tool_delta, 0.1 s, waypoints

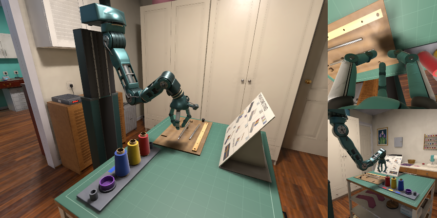R 78 330 718, -1 100 1, -96 -1 -28, 31, tips 0 -24 153, 20 12 153, -20 12 153. Base. Camera 452, 0 32 95, 100 0 0

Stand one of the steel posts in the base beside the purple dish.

R426433517500501477501t500500501i500500500m499500500 B501500500
